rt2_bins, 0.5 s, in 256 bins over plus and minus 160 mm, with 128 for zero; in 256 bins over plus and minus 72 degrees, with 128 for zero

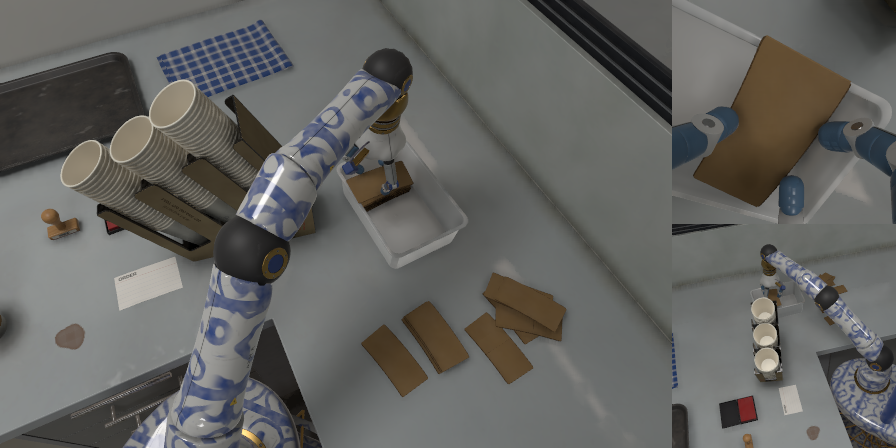R 643 -74 128, 4 3 -100, 73 69 5, 54, tips 0 -42 147, 24 20 145, -24 20 145. Base. Camera 114 -208 831, 48 20 -86, 35 -94 -3

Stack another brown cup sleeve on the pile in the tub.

0 135 132 128 128 128 133 185 128 128 128 128 128 128 128 128 128 128 128 128
